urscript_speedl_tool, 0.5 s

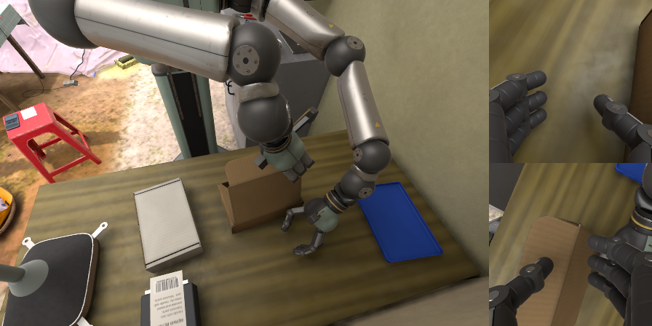R 112 428 300, 34 89 29, 65 0 -76, 36, tips 0 -28 145, 23 26 146, 0 26 147, -23 26 146. L 156 638 179, -57 74 -36, -53 0 85, 49, tips 0 34 145, 23 -33 147, 0 -33 147, -23 -33 147. Base. Camera 674, 2 82 57, 100 -2 0

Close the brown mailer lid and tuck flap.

speedl(in_tool([-0.007, -0.010, 0.027, 0.00, 0.00, 0.00]), a=5) # right
rq_move(183) # right
set_thumb([0.000, 0.000, 0.000]) # right
set_index([0.000, 0.000, 0.000]) # right
set_middle([0.000, 0.000, 0.000]) # right
set_ring([0.000, 0.000, 0.000]) # right
speedl(in_tool([-0.003, 0.018, -0.004, 0.00, -0.02, 0.00]), a=5) # left
rq_move(155) # left
set_thumb([0.000, 0.000, 0.000]) # left
set_index([0.000, 0.000, 0.000]) # left
set_middle([0.000, 0.000, 0.000]) # left
set_ring([0.000, 0.000, 0.000]) # left
set_base([0.000, 0.000, 0.000])
